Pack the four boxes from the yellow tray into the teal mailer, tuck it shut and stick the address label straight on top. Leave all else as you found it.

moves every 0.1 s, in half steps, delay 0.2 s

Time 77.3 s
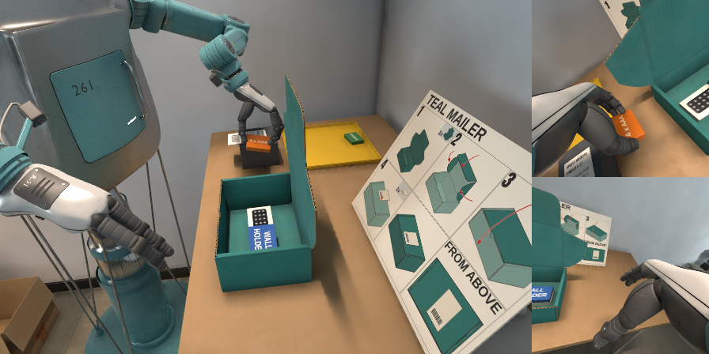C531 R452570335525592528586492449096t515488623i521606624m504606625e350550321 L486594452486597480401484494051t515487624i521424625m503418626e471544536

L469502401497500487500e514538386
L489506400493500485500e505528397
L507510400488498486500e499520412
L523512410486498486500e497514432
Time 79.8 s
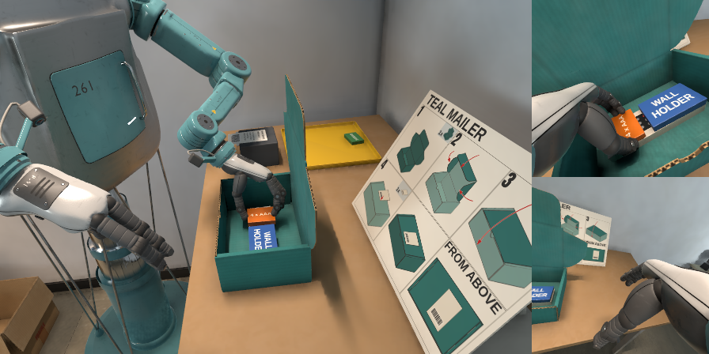C531 R452570335526592529586492449096t515488623i521606624m504606625e350550321 L487617409507594466400505491052t515487624i521424625m505418625e470563494

Lt500496500i500502500m500503500
Lt500501500i500499500m500499500
Lt500501500i500498500m500499500
Lt500502500i500497500m500498500
L498500501t500502500i500496500m500498500
L498492501t500505500i500491501m500494500
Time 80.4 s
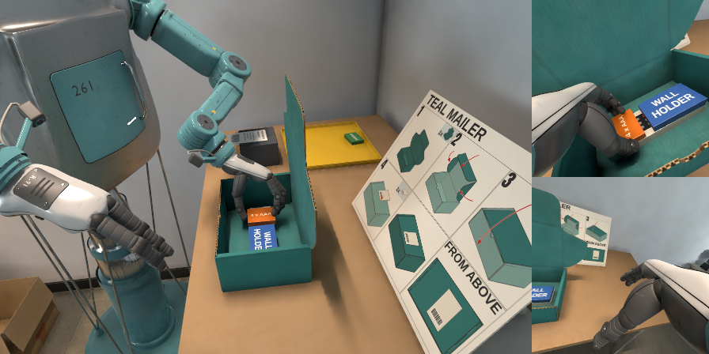C531 R452570335526592529586492449096t515488623i521606624m504606625e350550321 L487617409507594466400505491055t515489624i521423625m505416626e470563494

L498476501i500488501m500494500
L494448505500498500500m500497500
L488426513i500497500m500501500e518478506
L477420532503496500500e519474516
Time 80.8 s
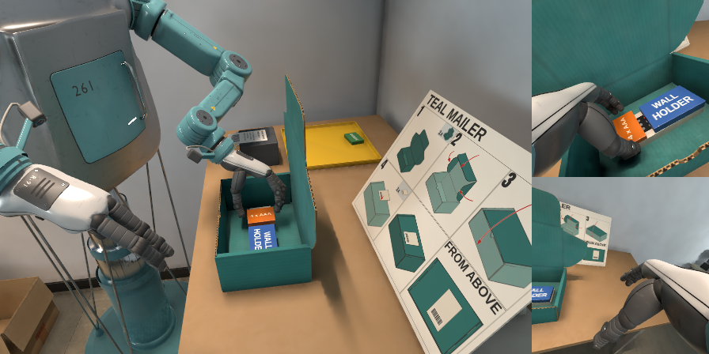C531 R452570335525592529586492449096t515488623i521606624m504606625e350550321 L487615409507594466400504492065t515493624i521415625m505411626e471563495

L470428554506494500500e515478527
L473454577507492502500e507486549
L480484595508492504500e501492567
L493508603509492505500e494492583
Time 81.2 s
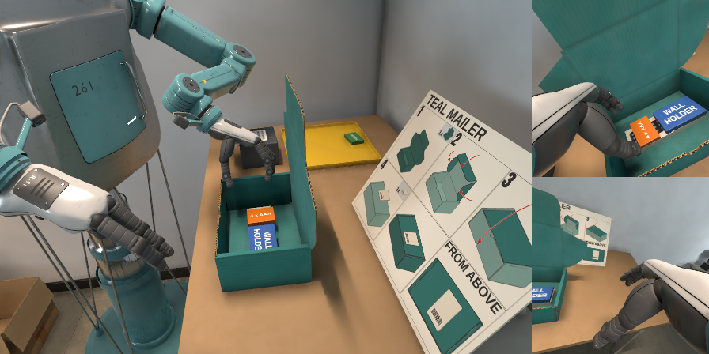C531 R452570335526592529586492450096t515488623i521606624m504606625e350550321 L482598418508594468401505488068t515495624i521412625m505412626e474558499

L504520604508492506500e488488594
L520524601504494507500e483476604
L533524598501494507500e478466607
L550518591498494507500e474454603
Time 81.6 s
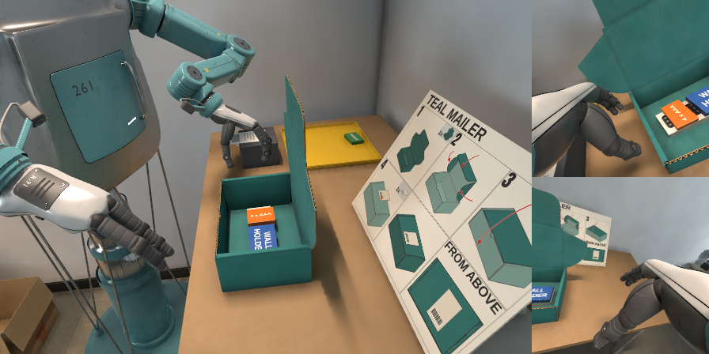C531 R452570335526592529586492450096t515488623i521606624m504606625e350550321 L481600440506596473402502482068t515495624i521412625m505412626e473556516

L565512584494496505500e472448594
L576504575490496503500e471446584
L582498570488496502500e473448567
L588492564489496499500
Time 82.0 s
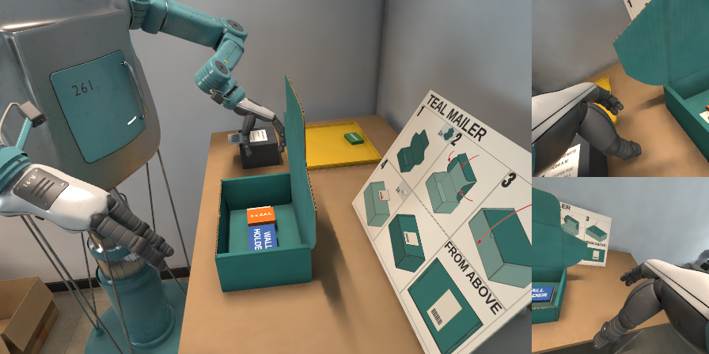C531 R452570335526592529586492449096t515488623i521606624m504606625e350550321 L493603459503596471402497479068t515495624i521412625m505412626e468547538

L590492560490498498500
L589494559490500498500
L587498560492498496500
L588500562495498494500
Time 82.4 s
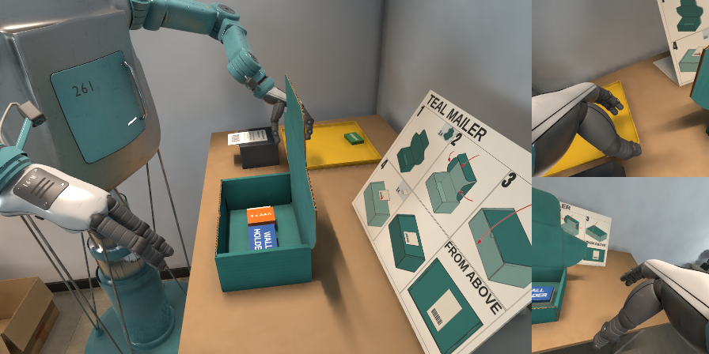C531 R452570335526592529586492449096t515488623i521606624m504606625e350550321 L510602470504593464403495477068t515495624i521412625m505412626e463537550

L587502563496498493500
L585504564496500493500
L581508565498500491500
L579512566501498492500e511496491
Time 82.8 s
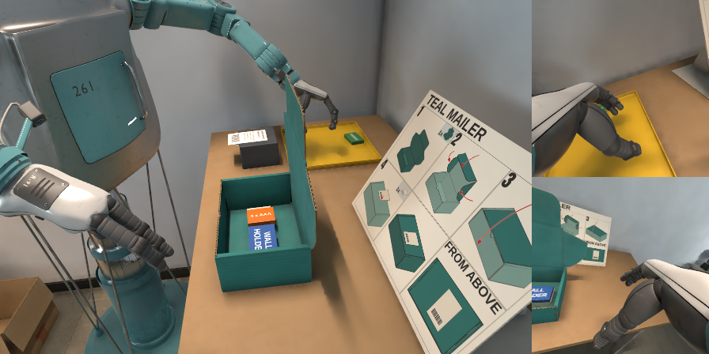C531 R452570335525592529586492449096t515488623i521606624m504606625e350550321 L531602485507591460403498477068t515495624i521412625m505412626e461533553

L577514566501498492500
L571512563501498492500
L560514556502500493500
L545512541502500496500
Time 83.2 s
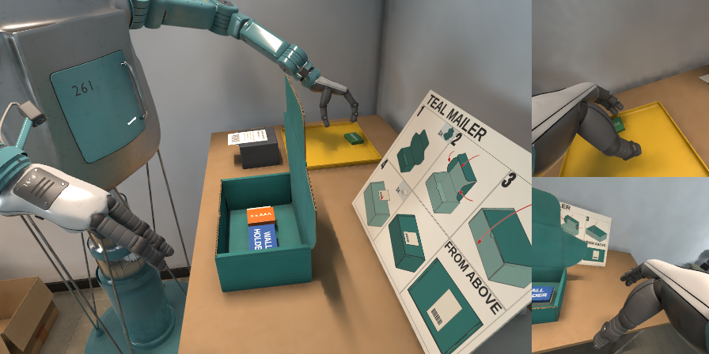C531 R452570335526592529586492449096t515488623i521606624m504606625e350550321 L548604499513590459403503477068t515495624i521412625m505412626e463533551

L530508530502498496500
L516504516
hold
hold
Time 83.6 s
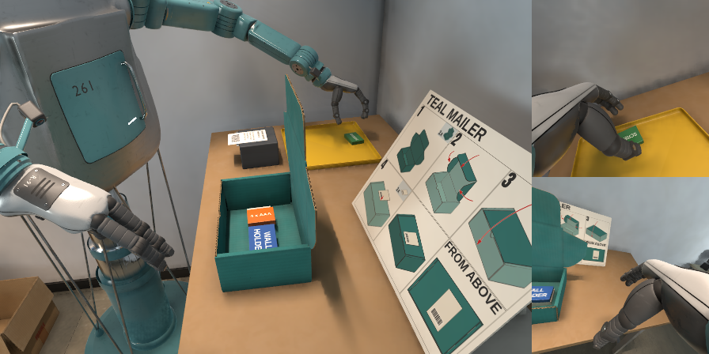C531 R452570335525592529586492449096t515488623i521606624m504606625e350550321 L557606507516590460403507476068t515495624i521412625m505412626e466534548

hold
hold
hold
L497500500
hold
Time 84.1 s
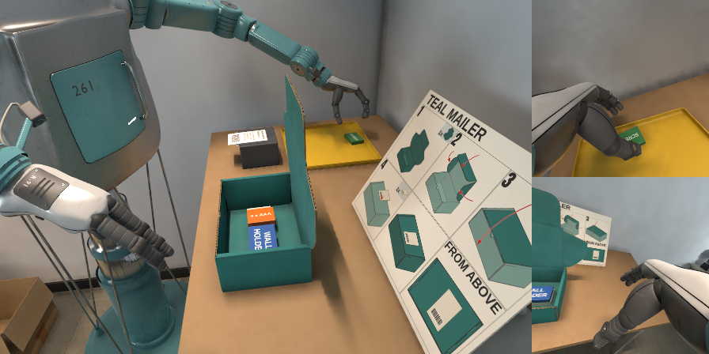C531 R452570335525592529586492449096t515488623i521606624m504606625e350550321 L557606507516590460403507476068t515495624i521412625m505412626e466534548

hold
hold
L501510502t500495500i500505500m500505500
L504522505
L507538505t500495500i500505500m500505500
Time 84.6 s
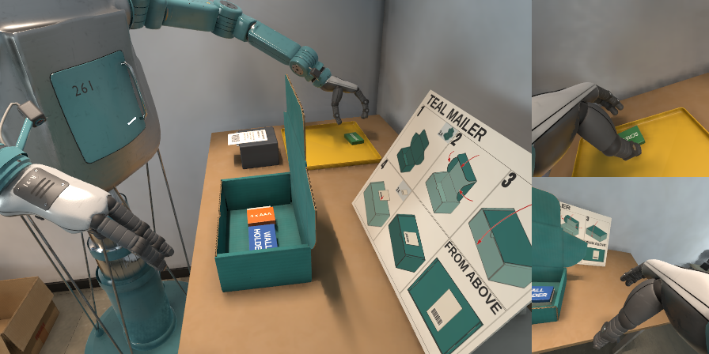C531 R452570335525592529586492449096t515488623i521606624m504606625e350550321 L557607507516590460403507476068t515495624i521412625m505412626e466534548

L509546505t500495500i500505500m500505500
L508548506t500499500i500501500m500501500
L504540505t500495500i500503500m500502499
L503532503t500499500m499502500
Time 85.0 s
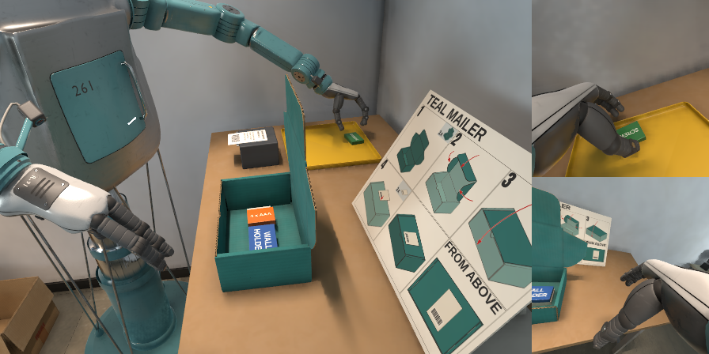C531 R452570335525592529586492449096t515488623i521606624m504606625e350550321 L558614508516590460403507476056t515489624i521418625m505418626e467538544

L501524502t500497500i500503500m500502500
L500512500t500491499i500507499m500504499
Lt500499500i500500499m500500499
L494500500t500502500i500498500m500499500
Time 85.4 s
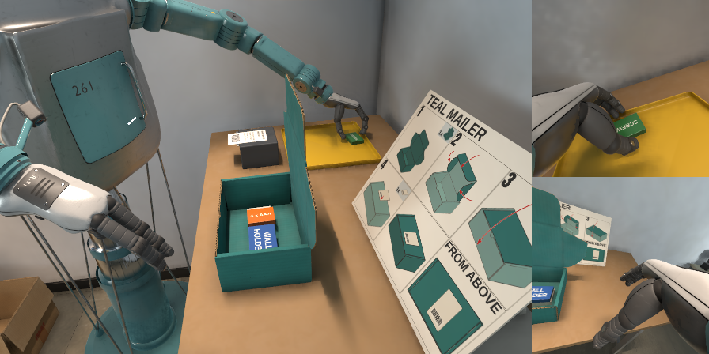C531 R452570335525592529586492449096t515488623i521606624m504606625e350550321 L559621509516590460403507476051t515486624i521420625m504420625e469542540

L490500498
L490500498
L490500498t500501500
hold
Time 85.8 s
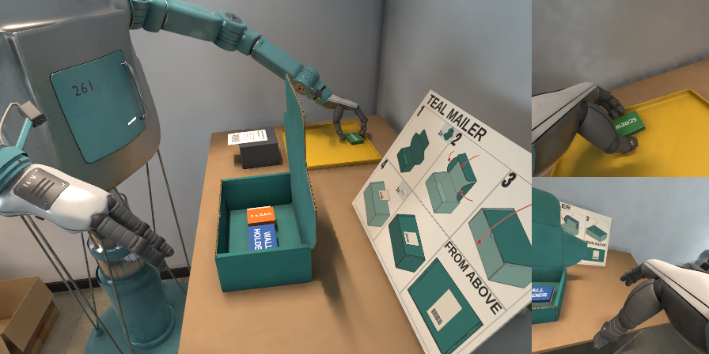C531 R452570335525592529586492449096t515488623i521606624m504606625e350550321 L558621508516590460403507476050t515485624i521421625m504420625e468543541

hold
L503502500
L507504502
L506506500
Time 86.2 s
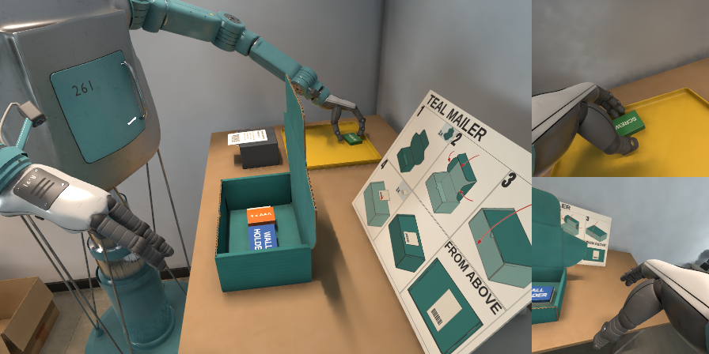C531 R452570335525592529586492449096t515488623i521606624m504606625e350550321 L556621508516590460403507476051t515486624i521420625m504420625e467543542

L503508500
hold
hold
Lt500497500i500503500m500503500
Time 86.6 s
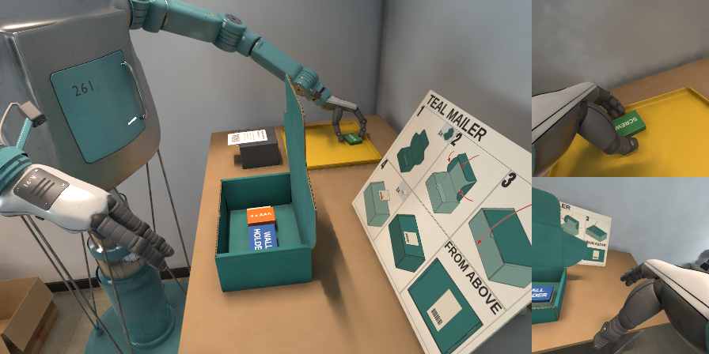C531 R452570335525592529586492449096t515488623i521606624m504606625e350550321 L557623508516590460403507476051t515486624i521420625m504420625e468543541

Lt500491500i500508500m500508500
Lt500488500i500512500m500512500
Lt500489500i500512500m500512500
Lt500497500i500509500
Lt500495499i500501499m500500499
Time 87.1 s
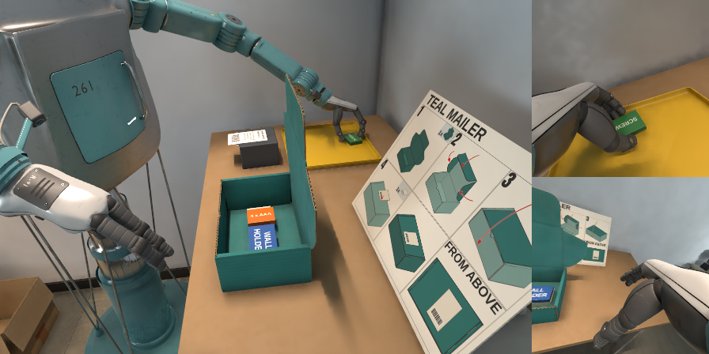C531 R452570335525592529586492449096t515488623i521606624m504606625e350550321 L558623508516590460403507476038t515479624i521427625m504426625e468543541

Lt501488497i500503498m500501498
Lt501482496i499506498m500502498
L499500498t501484496
L499488498i499510498m500507498
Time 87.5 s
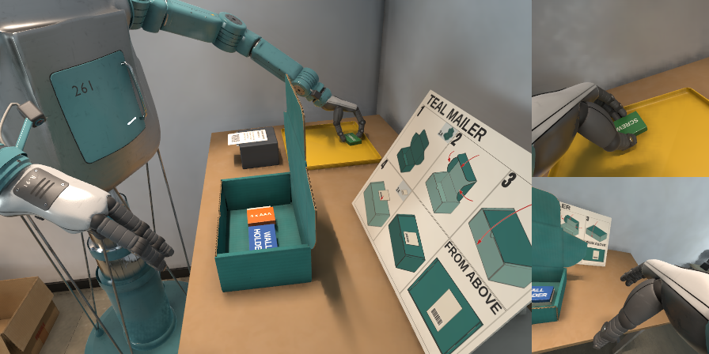C531 R452570335525592529586492449096t515488623i521606624m504606625e350550321 L558623508516590460403507476035t515479625i521430625m504428625e468543541

L496476495t501486497m500509498
L486452480501502502500
L470434465503502503500t500492498i500505499m500508498e484464537
L450436450502502506500t500490498e480464538
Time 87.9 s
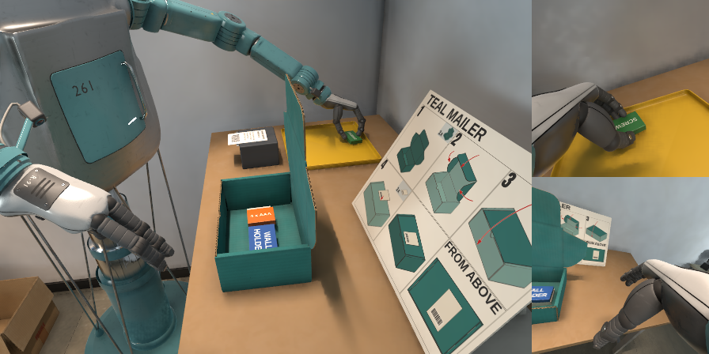C531 R452570335525592529586492449096t515488623i521606624m504606625e350550321 L557620508516590460403507476031t516476624i521432625m504427625e467542543

L433450442504502507500t500488498i500506499e479472534
L419464438505502509500t500486497m501508497e481480527
L414472439503504510500t500485497i500507499e485482520
L410482440503504510500i500507498
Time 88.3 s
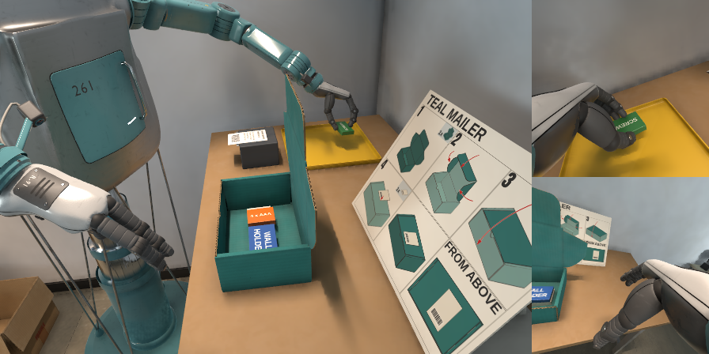C531 R452570335525592529586492449096t515488623i521606624m504606625e350550321 L547608498512592462403504477032t516477624i521432625m504427626e463536550

L409486441503504510500m500509498
L407490439505504512500
L407492439505504512500
L409492438505504509500
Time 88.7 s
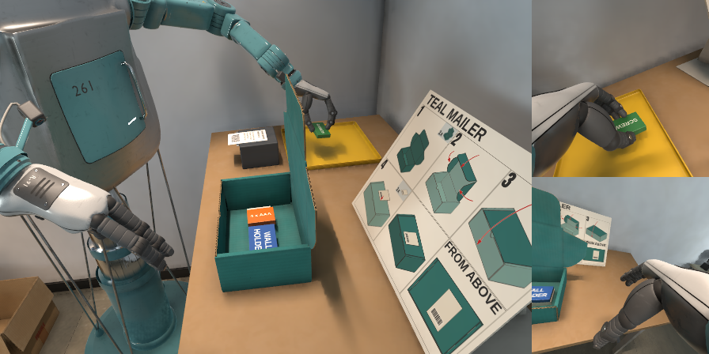C531 R452570335525592529586492449096t515488623i521606624m504606625e350550321 L528603486506593465402499479031t516476624i521432625m504427625e460533554

L412492436505504509500
L414494432505504509500
L415492430502504509500e526528460
L421490425502504506500e533532449
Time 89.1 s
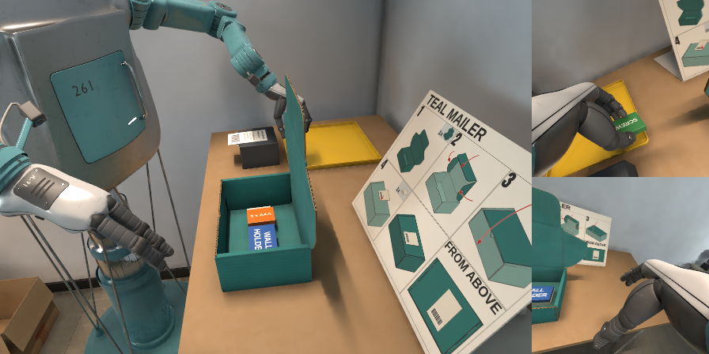C531 R452570335525592529586492449096t515488623i521606624m504606625e350550321 L508601473499595469402493481031t516476624i521432625m504427626e461536551

L427488420503504503500t499487497i500505499m501508497e536542434
L435486411501504502500t499491498i500503499m501507498e537548417
L446484404500504500500e537546404
L460484400499504498500e533540394
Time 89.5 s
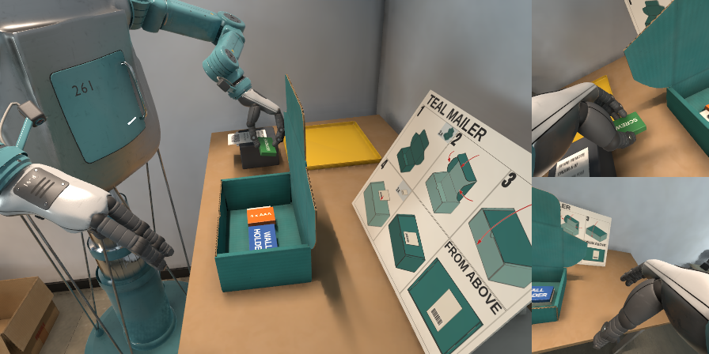C531 R452570335525592528586492449096t515488623i521606624m504606625e350550321 L490599457495595470402490484031t515476624i521432625m504427626e468544540

L476484397499502496500t499490498e527534389
L492482394496502493500t499488497i500504499e521524388
L504484392494502490500t499489498e513514395
L513490395493502488500t500488497i500505499m500508497e507508403
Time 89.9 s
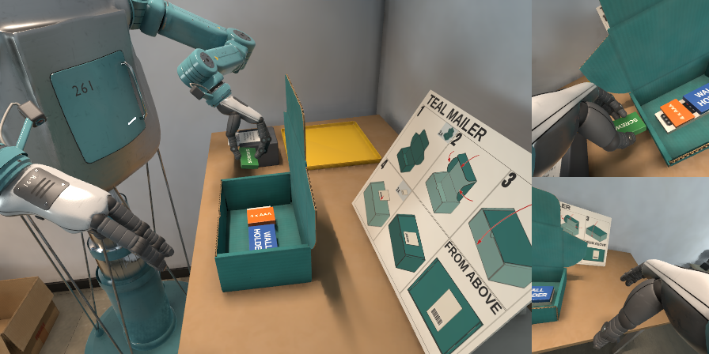C531 R452570335525592528586492449096t515488623i521606624m504606625e350550321 L481595436496595470401491486032t515477624i521432625m505427626e475553518

L520492394491502486500t500486497i500506499m500509497e502504409
L523500394491502486500t501485497e498504413
L525508396491502489500e491502418
L518518404491504489500e485504426
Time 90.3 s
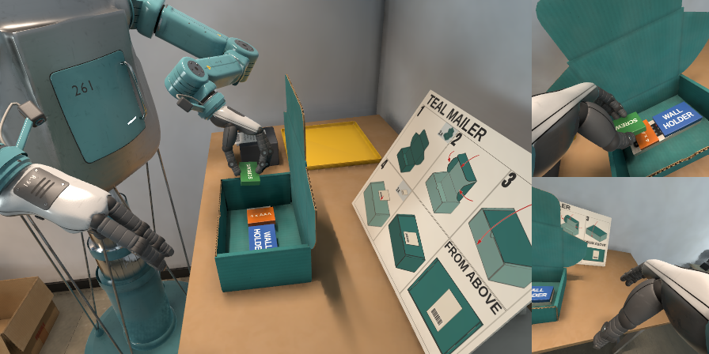C531 R452570335525592528586492449096t515488623i521606624m504606625e350550321 L484593413503594466401499487032t515477624i521433625m504427626e476555496

L512522414492504491500e480506436
L505520438493502495500e481506453
L502516462495502497500e487504472
L500510484
